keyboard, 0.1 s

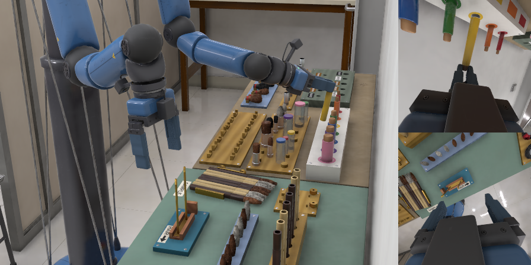R -93 504 1087, 10 99 -7, -56 0 -83, 94. L 352 542 1594, 92 33 20, -21 0 98, 12. Base. Camera 704, -1 39 92, 100 2 0

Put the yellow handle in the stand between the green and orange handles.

L> d5 f2 w2 i1 l3 x11
